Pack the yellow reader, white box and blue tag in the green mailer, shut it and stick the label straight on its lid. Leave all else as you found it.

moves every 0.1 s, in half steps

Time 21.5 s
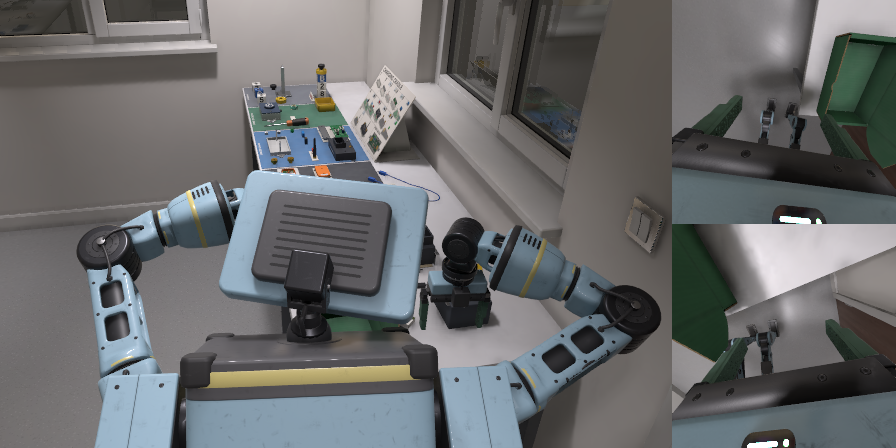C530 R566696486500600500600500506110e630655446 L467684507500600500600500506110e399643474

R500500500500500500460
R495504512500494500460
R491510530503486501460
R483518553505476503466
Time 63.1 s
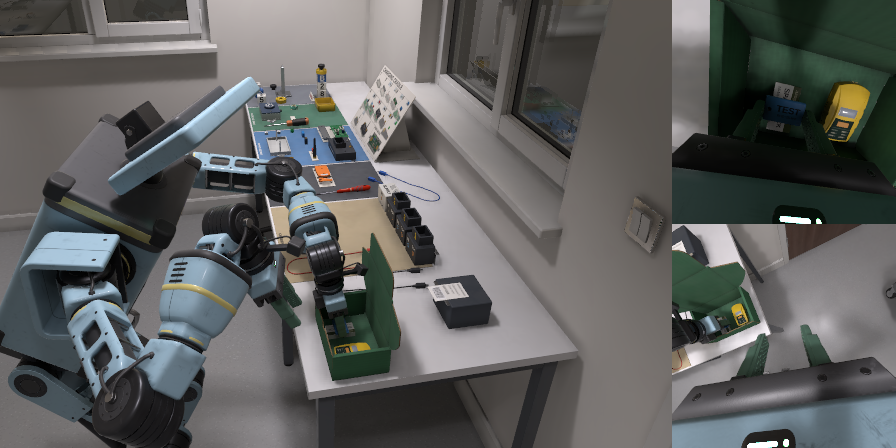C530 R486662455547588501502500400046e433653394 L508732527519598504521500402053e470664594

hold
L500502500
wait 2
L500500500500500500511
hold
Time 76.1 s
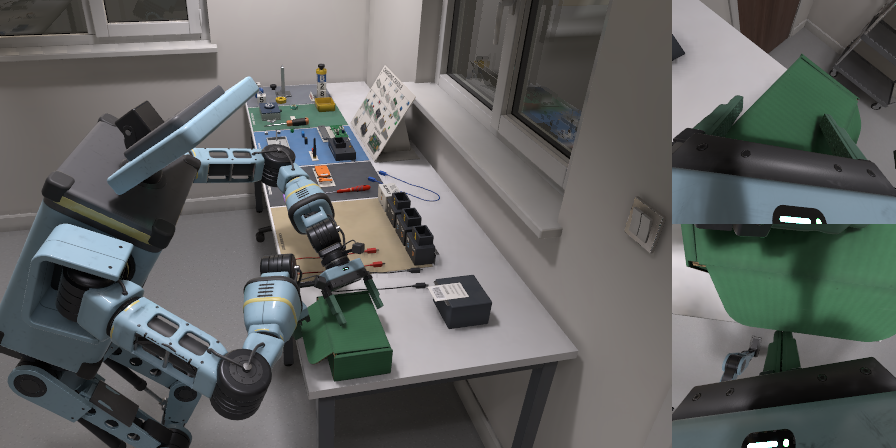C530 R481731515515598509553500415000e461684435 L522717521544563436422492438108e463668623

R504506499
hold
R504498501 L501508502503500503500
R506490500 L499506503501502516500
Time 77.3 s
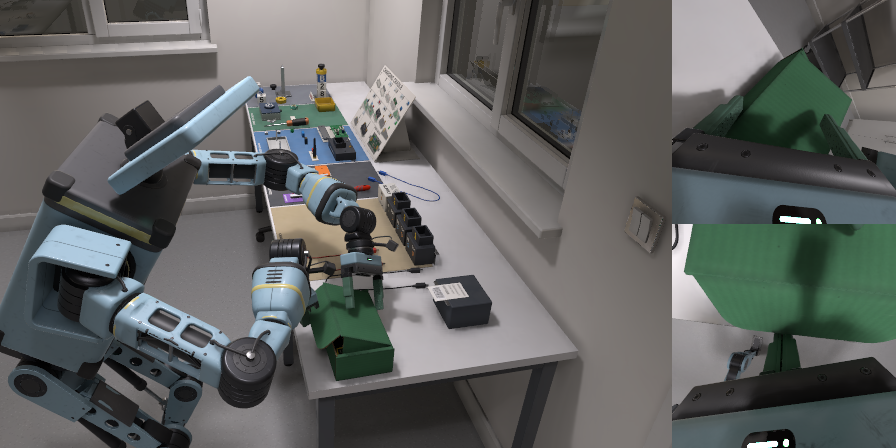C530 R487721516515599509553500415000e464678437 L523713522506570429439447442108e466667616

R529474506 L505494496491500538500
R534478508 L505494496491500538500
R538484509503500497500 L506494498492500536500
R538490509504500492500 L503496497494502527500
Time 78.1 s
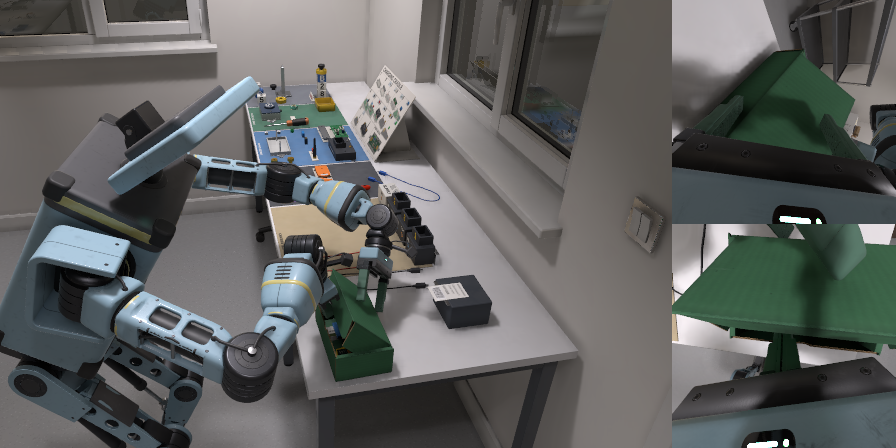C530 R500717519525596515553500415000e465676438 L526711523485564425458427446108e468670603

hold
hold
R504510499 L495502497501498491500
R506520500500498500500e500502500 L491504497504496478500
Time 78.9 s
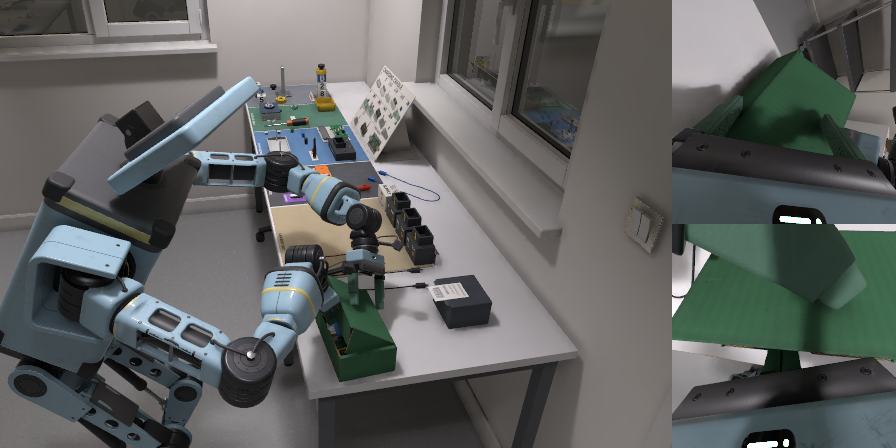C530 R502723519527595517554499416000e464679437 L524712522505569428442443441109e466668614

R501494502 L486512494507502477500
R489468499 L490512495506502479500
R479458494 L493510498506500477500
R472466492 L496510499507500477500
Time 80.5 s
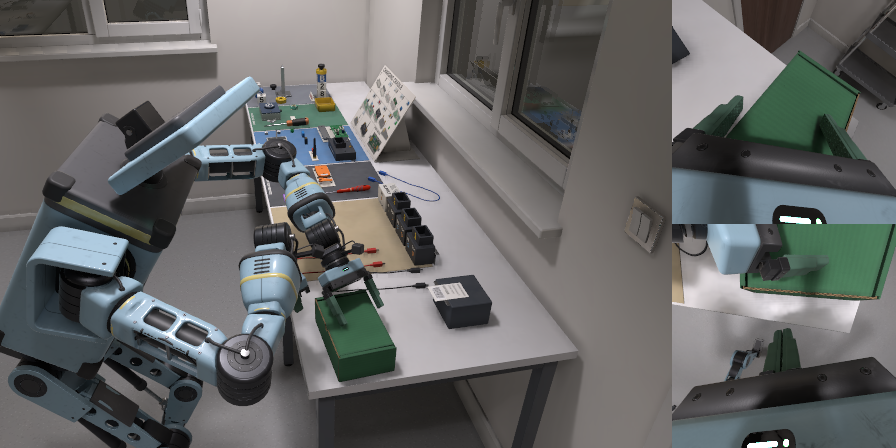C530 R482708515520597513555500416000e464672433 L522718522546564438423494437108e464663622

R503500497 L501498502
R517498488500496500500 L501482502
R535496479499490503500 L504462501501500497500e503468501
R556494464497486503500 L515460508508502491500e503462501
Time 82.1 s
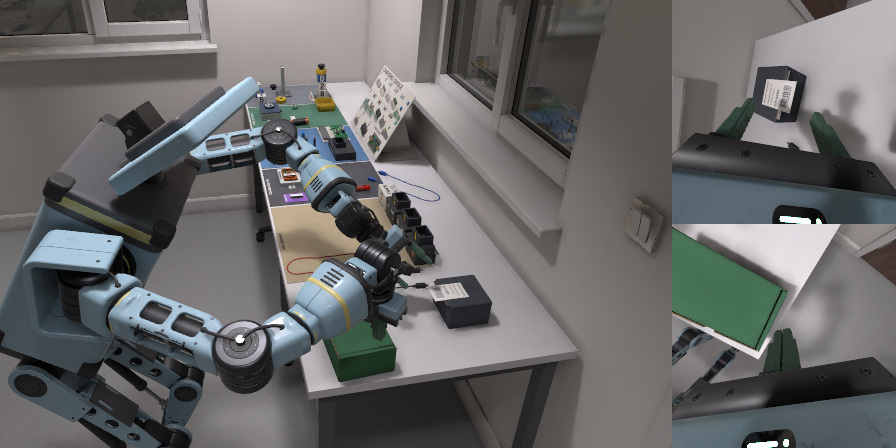C530 R527703485508599511583500444000e465663431 L559707548577560480437576487072e467644612

L530524497
L517514495500500500494
L506504498
R500500500 L499498498500500500494
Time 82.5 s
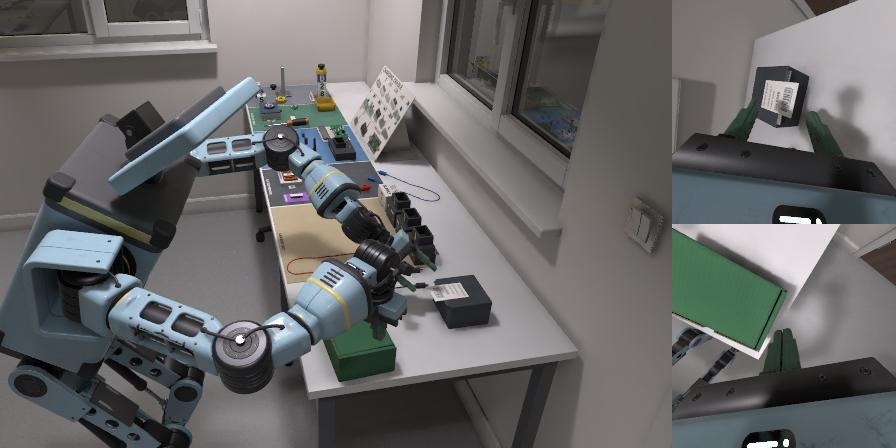C530 R527703485508599511583500444000e465663431 L562709547577560480437577488060e468647608

hold
L500500500500500500494
hold
L504504501
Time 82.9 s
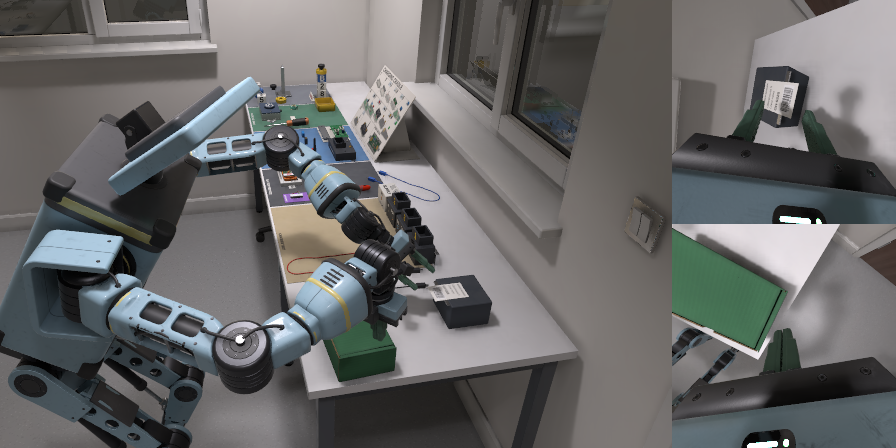C530 R528703485508599511583500444000e465663431 L562709547577560480437577488054e468647608

L517514501
L529524499
L534528496
L532524494500500500494e505522463
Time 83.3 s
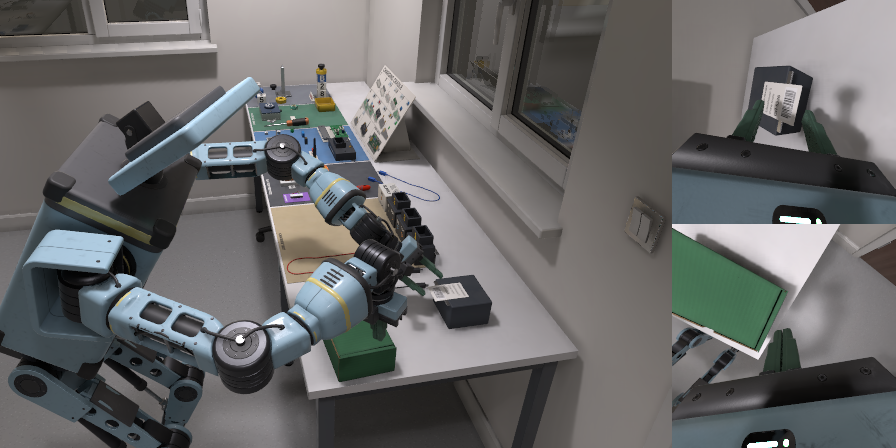C530 R528703485508599511583500444000e465663431 L568714547577560480437577488054e469652603

L524518495e503518470
L513510496500500500494e504510478
L503506497500500500494
L498498501500500500494
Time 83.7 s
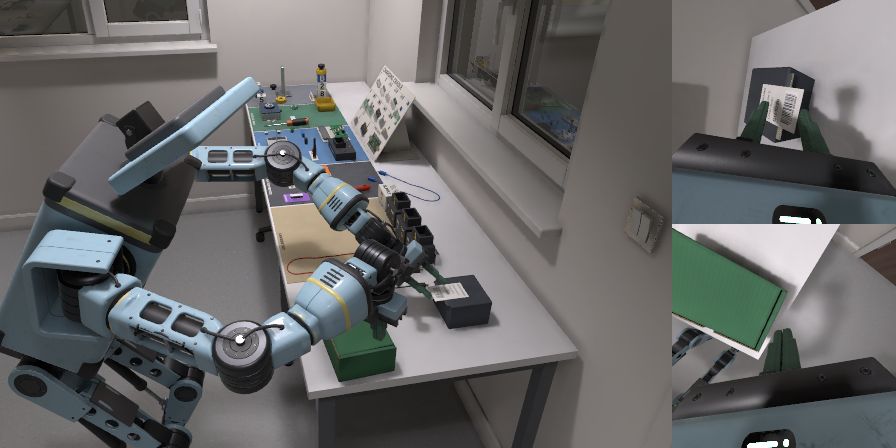C530 R528703485508599511583500444000e465663431 L571716546577560480437577488038e470654598

L496496499500500500494
L496496499500500500494
L498500501500500500494
L501500502500498500494
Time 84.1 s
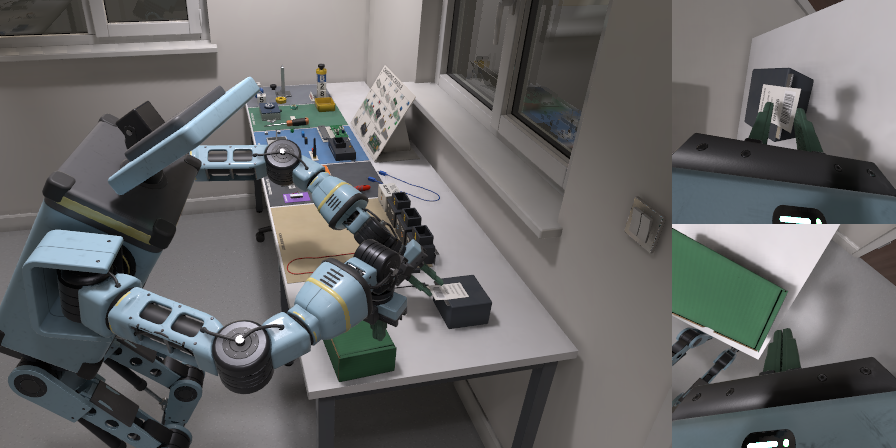C530 R527703485508599511583500444000e465663431 L570715546577560480437577488026e470653599

L501500502500498500494
L500500500500500500494
L500500500500500500494
L500500500500500500494
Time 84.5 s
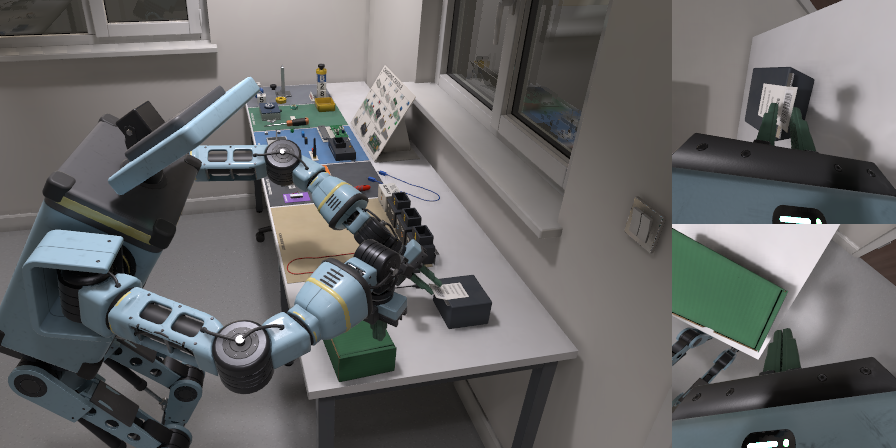C530 R528703485508599511583500444000e465663431 L570715546577560480437577487014e470653599

L500500500500500500494
L500500500500500500495
L500500500500500500496
L500500500500500500497
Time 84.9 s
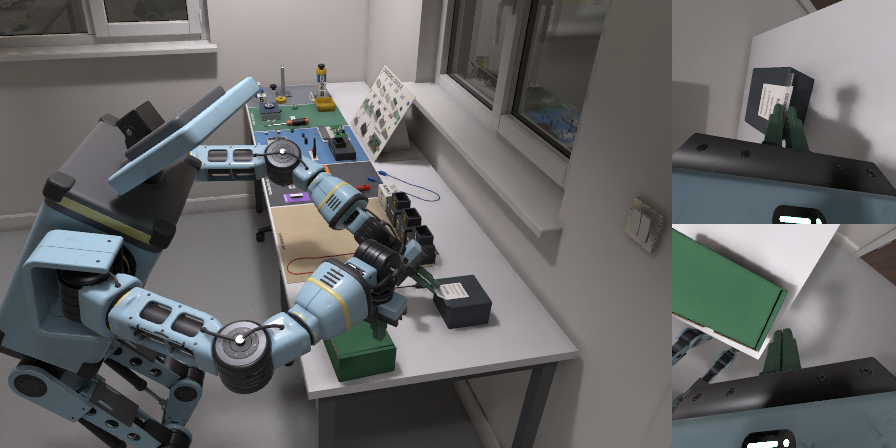C530 R528703485508599511583500444000e465663431 L570715546577560480437577487002e470653599

hold
L500500500500500500497
hold
hold
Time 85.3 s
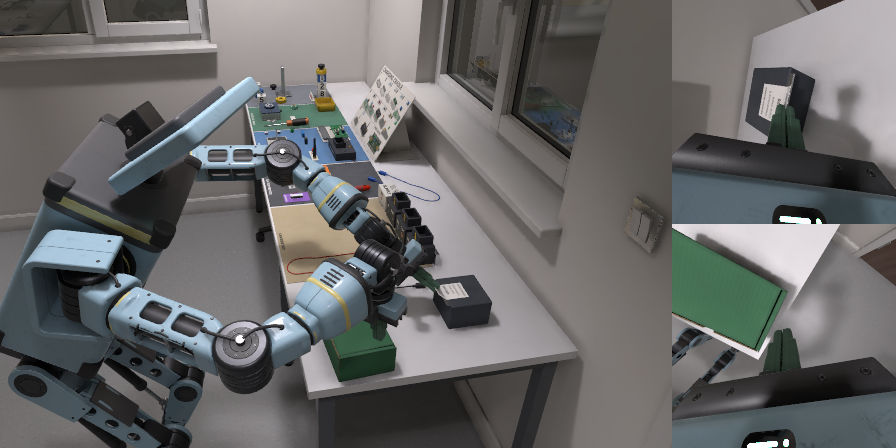C530 R528703485508599511583500444000e465663431 L570715546577560480437577487000e470653599

L497484499
L497462499
L500442500
L498442501
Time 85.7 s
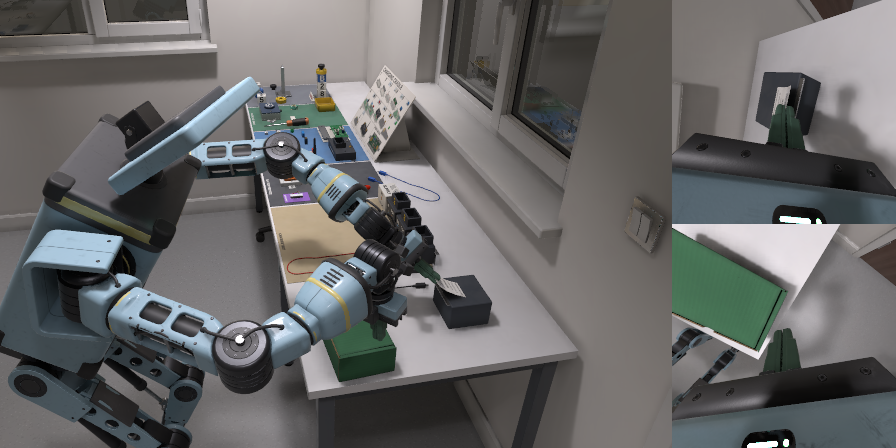C530 R527703485508599511583500444000e465663431 L570706546577560481437577487000e470649600

L487452492501500497500
L467470483505498494500e496464508
L442484470508496491500
L422492459511494488500
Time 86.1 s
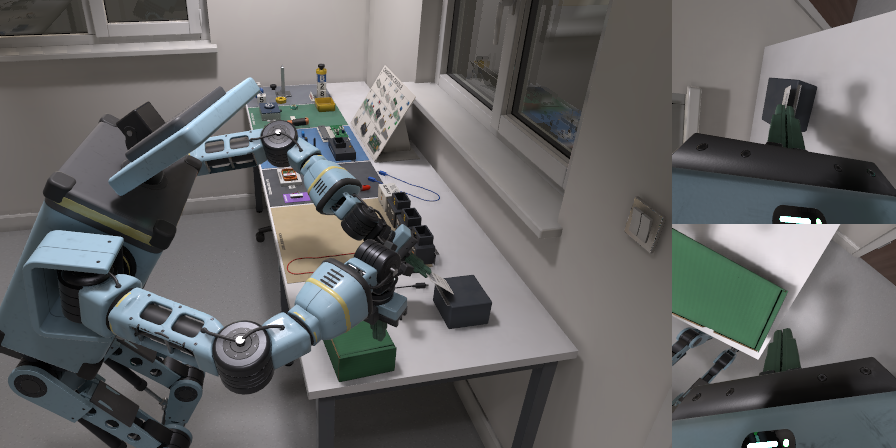C530 R528703485508599511583500444000e465663431 L561701541580557485441580490000e469642602

L405496452510492484500
L399502450509492482500e500490485
L392506448507496481500e502492472
L392508450505498482500
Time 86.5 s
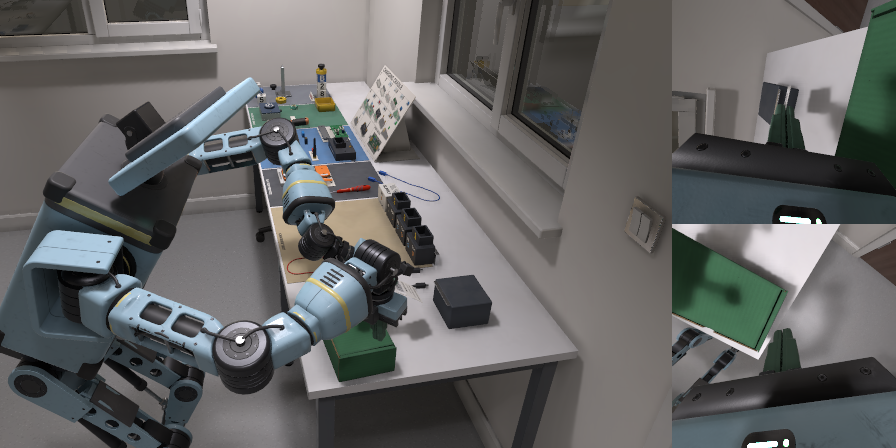C530 R528703485508599511583500444000e465663431 L538701530588547491453588492000e468639600

L392508448501498483500
L394506447499498484500e505512455
L404504452497500484500e504512446
L421504460498500486500e502514451
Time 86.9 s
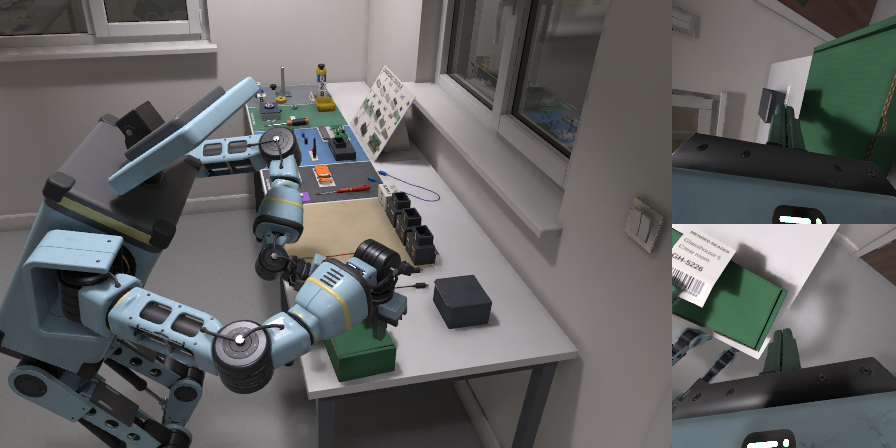C530 R527703485508599511583500444000e465663431 L517702520593535491464593491000e469641591

L447512472500500492500e501518464
L472516484501500496500e501516477
L490514495499500498500e500510487
L497506499
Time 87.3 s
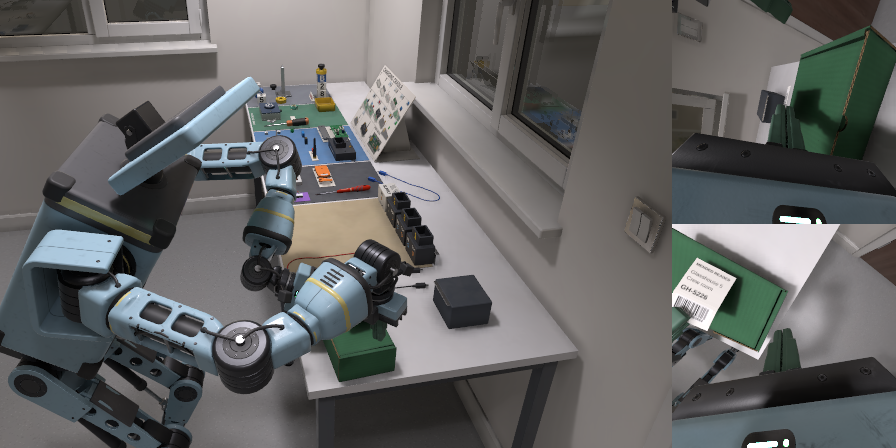C530 R528703485508599511583500444000e465663431 L511704517594532491467594491000e469645585

hold
hold
R498504515 L500504500501500502500
R496508533 L500508500499500503500
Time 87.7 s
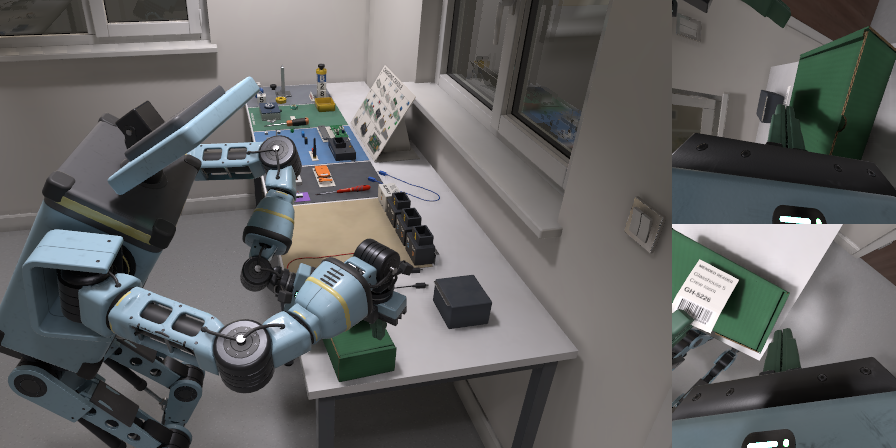C530 R527704487508599511583500444000e465663431 L511705516594533491467594491000e469645585

R491514553 L499512503497500505500
R490518568 L499516503498500507500
R490520574 L498520501498500507500
R490522570 L498520501498500507500
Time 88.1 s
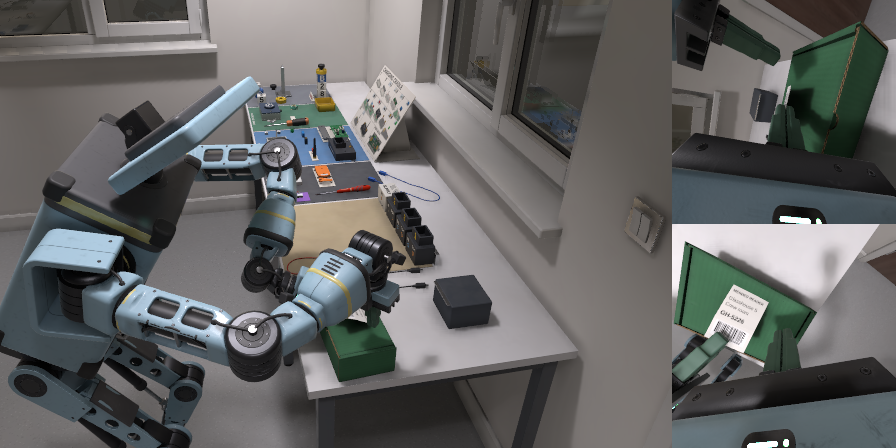C530 R525707502508599511583500444000e468665440 L510709517592537490462592489000e470647586

R489524566 L496520501499500509500
R490524564e511506541 L496518499499500509500
R493524559 L496518499498500507500
R493524550 L496516499499500504500
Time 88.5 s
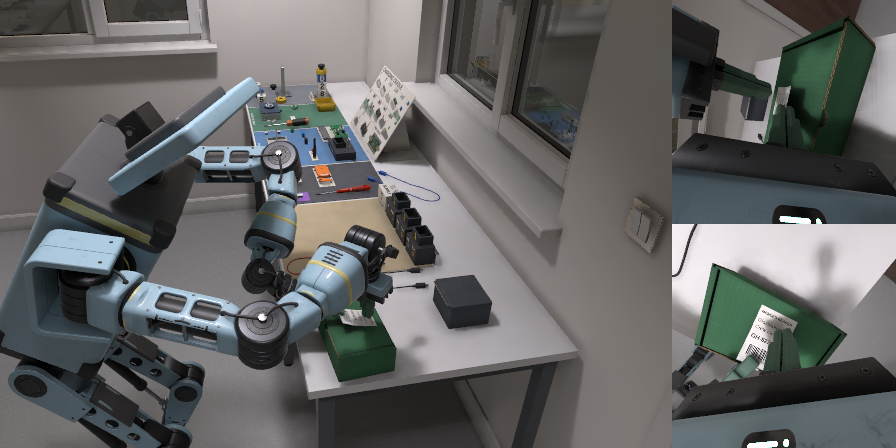C530 R523713515508599511583500444000e470667449 L510713517590542490457589488000e470649587

R494528535 L497510499
R497530518
R499528504
R500520500
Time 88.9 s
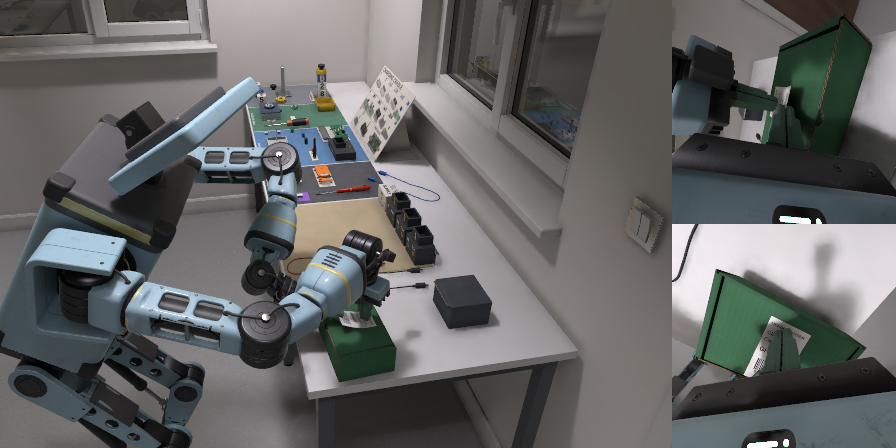C530 R523718518508599511583500444000e470670453 L509713516590542490457589488000e470650587

R500510500
hold
hold
L500498500499500503513
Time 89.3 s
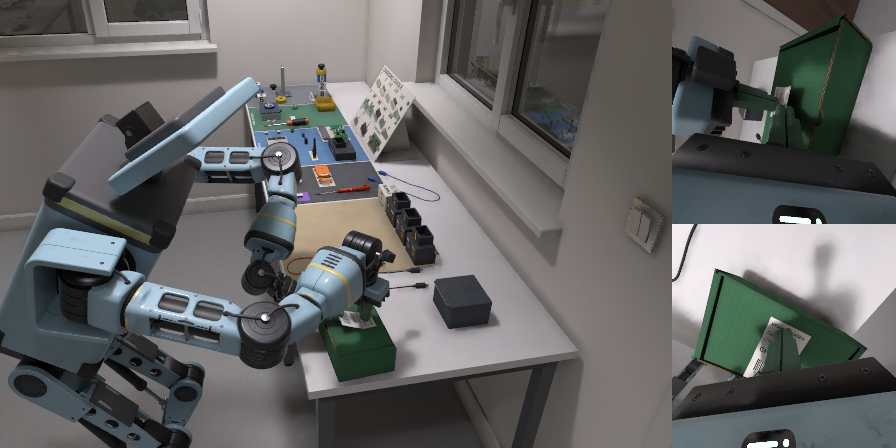C530 R523719518508599511583499444000e470671453 L509713516590542490457589488000e470650587

L500494500
L498492501500500500500
R500506500 L492490502e498486494
R500496500 L478486503
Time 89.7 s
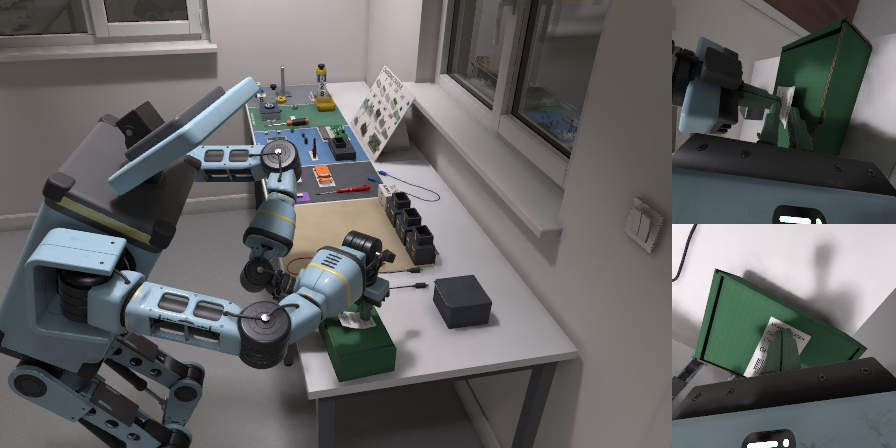C530 R523719518508599511583499444000e470671453 L508711517590542490457589487013e470648587

R496488499 L463482503
R477484494 L450474509
R460490487 L441466512
R465504488e495508476 L432462517e496474501
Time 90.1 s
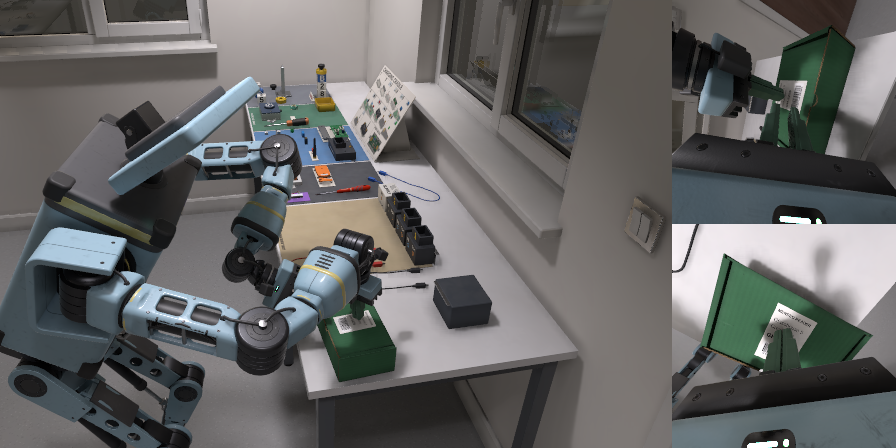C530 R518717517508599511583499444000e470671449 L498706518590543489456589487013e470645588

R482516495e495506485 L432462523500500500540
R494518500 L442468529500500500540
R497512499501500502500 L455478531502500499535
R500496500 L470484526
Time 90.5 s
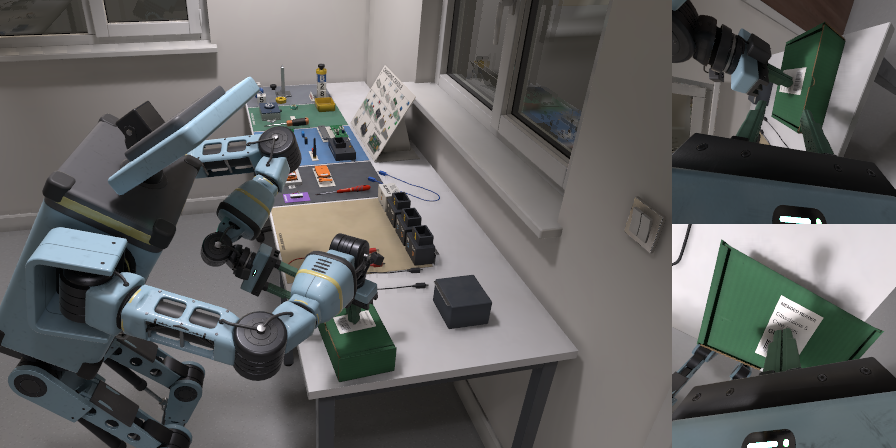C530 R516719516508599511583500444000e469672447 L484699524590543489456589488055e469641589

R496488499 L481492520500498500500
R477484494 L491496511
R461492489
R467506489
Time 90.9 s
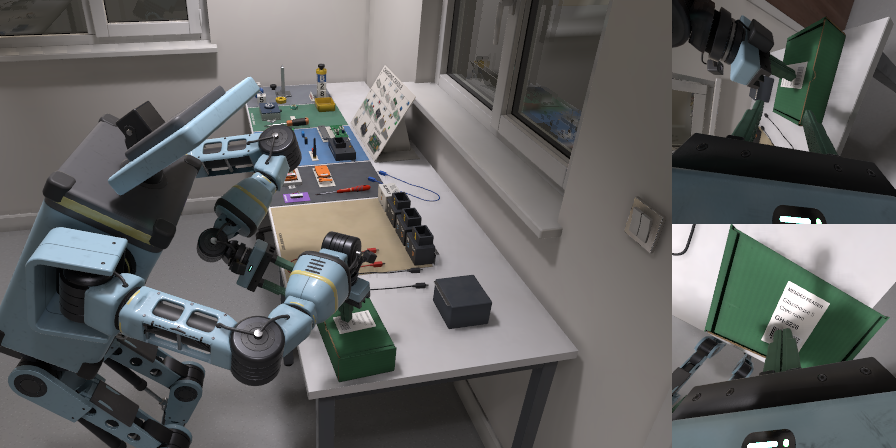C530 R510717515508599511583500444000e468672443 L482698526590543490456589488055e469640591

R481516493
R493516498
R498512501
R500508500
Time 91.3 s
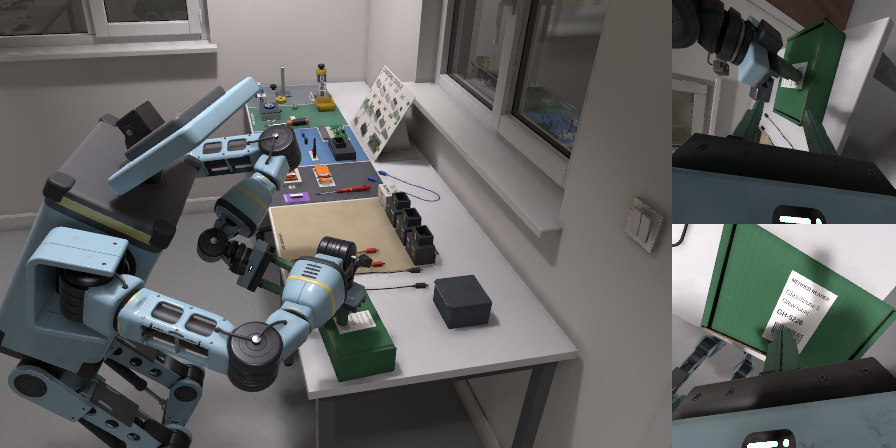C530 R509719515508599511583500444000e467673441 L483698526590543490456589488055e469640591

R500506500500500500500
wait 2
R500488500
R501468497500500500540
R506458479500500500540
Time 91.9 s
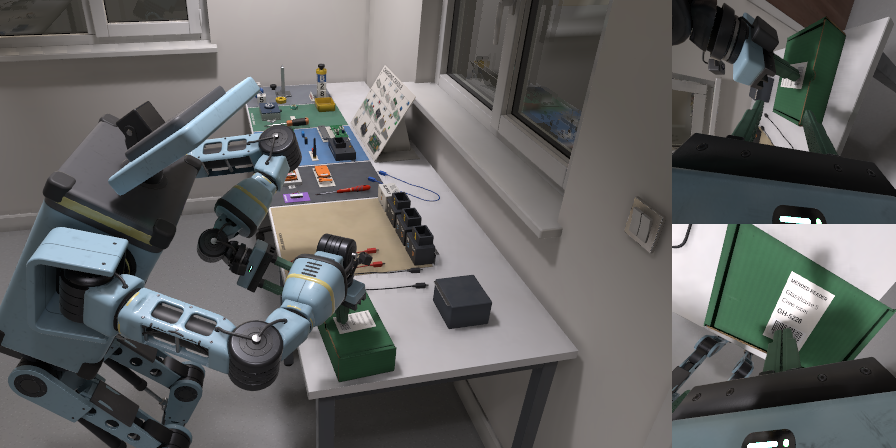C530 R509716514508599511583500444007e467672441 L483698526590543490456589488055e469640591

R511458455501498502540
R516450430501498502534
R519438414500498500500e482464443
R519432406e480458441
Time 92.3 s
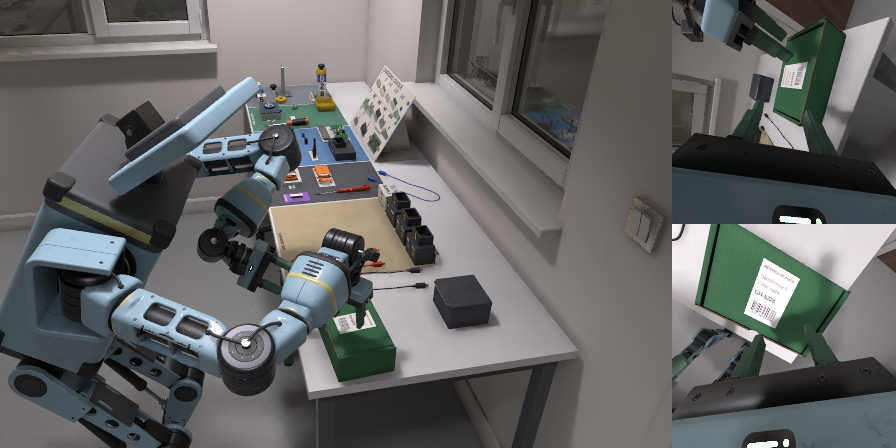C530 R512705501507599512583501445055e465666432 L483698526590543490456589488055e469640591

R517432405
R515436407500502500500
R511442415
R508454431
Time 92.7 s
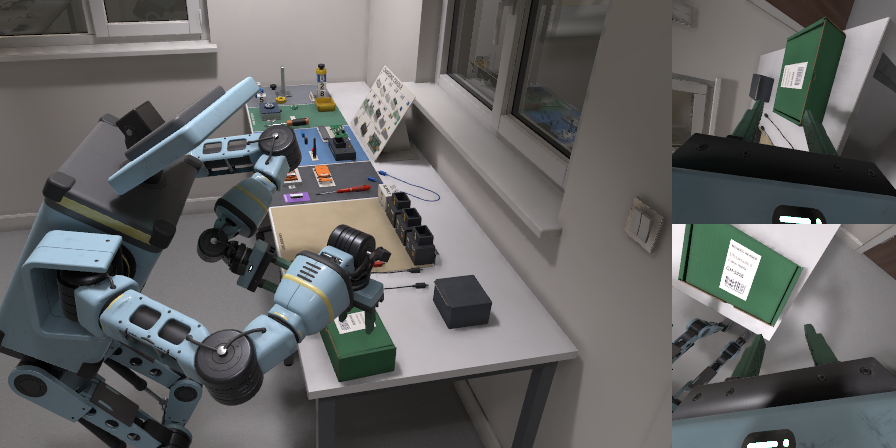C530 R515691481508599512583501444055e460659421 L483698526590543490456589488055e469640591

R504470453
R501486477
R500496494
hold
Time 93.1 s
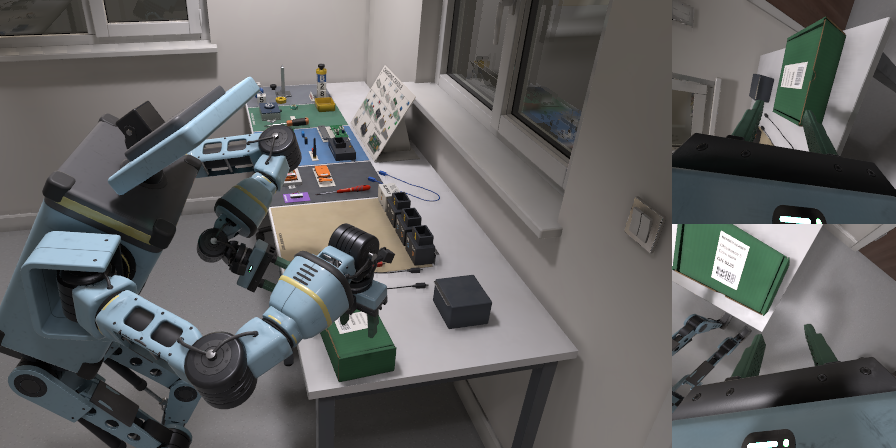C530 R515687474507599512583501444055e458658418 L483698526590543490456589488055e469640591

hold
hold
hold
hold
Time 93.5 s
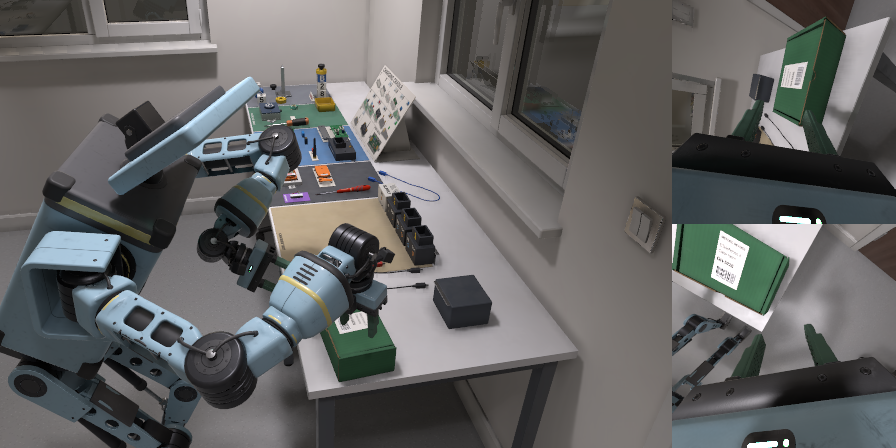C530 R515687474507599512583501444055e458658418 L483698526590543490456589488055e469640591

hold
hold
hold
hold
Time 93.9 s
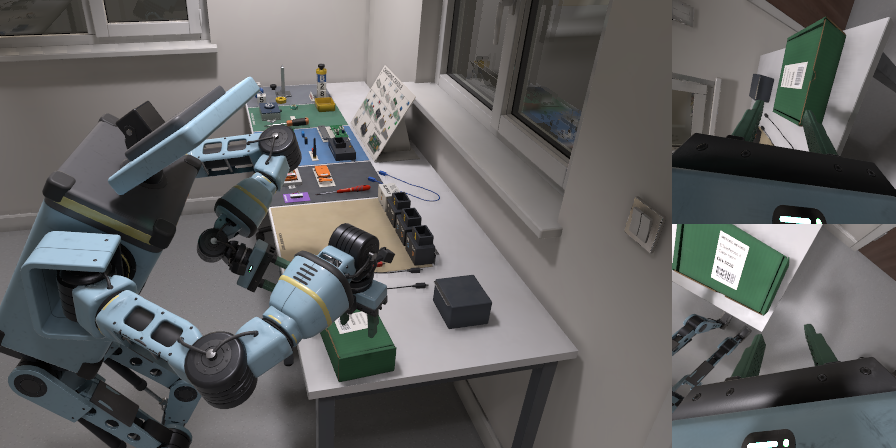C530 R515687474507599512583501444055e458658418 L483698526590543490456589488055e469640591

done
